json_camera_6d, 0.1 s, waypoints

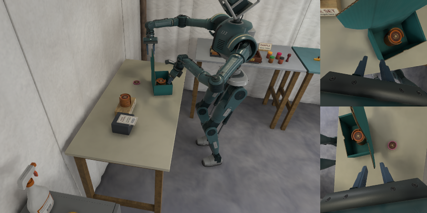R -75 -428 1813, 2 95 32, -99 6 -12, 36. L 76 -185 1622, -34 58 74, 48 -57 67, 36. Base. Camera 1011, 3 -78 -62
{"right": {"position": [-0.075, -0.428, 1.813], "rotation": [0.137, 0.316, -0.939, -0.990, 0.064, -0.122], "gripper": 0.036}, "left": {"position": [0.076, -0.185, 1.622], "rotation": [-0.809, -0.581, 0.089, 0.482, -0.569, 0.666], "gripper": 0.036}, "base": [0.000, 0.000, 0.000]}

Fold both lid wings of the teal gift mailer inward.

{"right": {"position": [-0.078, -0.427, 1.813], "rotation": [0.140, 0.313, -0.939, -0.990, 0.061, -0.128], "gripper": 0.036}, "left": {"position": [0.083, -0.171, 1.584], "rotation": [-0.672, -0.728, 0.135, 0.643, -0.483, 0.594], "gripper": 0.036}, "base": [0.000, 0.000, 0.000]}
